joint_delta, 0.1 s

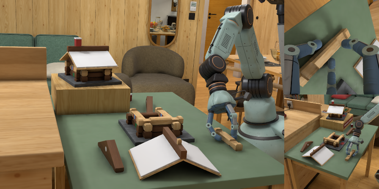R joints -50 17 100 39 33 -21, 311 522 27, -10 64 -76, 80 51 32, 46, tips 0 -31 147, 27 15 147, -27 15 147. Torso joints 14. Base. Camera 736 1568 426, -12 -96 -25, -99 11 6

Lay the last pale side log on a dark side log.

R500500500499500500492t500510500i501501500m509495500 B500500500
